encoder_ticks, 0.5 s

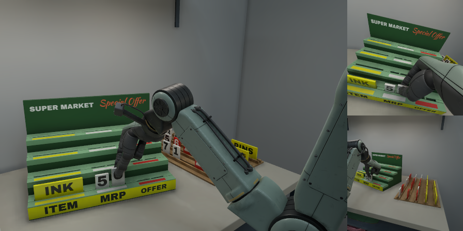R joints -37 6 126 -11 -89 47, 505 308 82, 6 39 -92, 99 -12 1, 0, tips 20 41 149, 23 60 150, 8 54 76, -13 52 67. Torso joints 633. Base. Camera -169 424 416, 90 -35 -27, -36 -93 3
1629,2113,3481,1921,1030,2587,0,20,41,149,23,60,150,8,54,76,-13,52,67,633,0,0,2048

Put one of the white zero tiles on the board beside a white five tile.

1629,2101,3470,1920,1054,2592,0,23,58,144,24,53,147,8,53,77,-13,52,67,633,0,0,2048
